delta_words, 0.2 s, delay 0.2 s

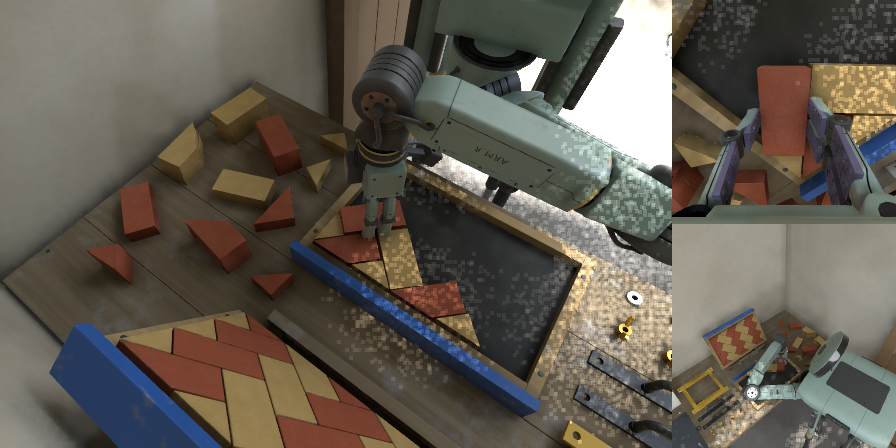R 56 543 369, -1 100 0, 15 0 -99, 50. Base. Camera 1454, -1 84 54, 100 1 0

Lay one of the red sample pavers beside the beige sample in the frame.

R down 1 open 15 B500500500
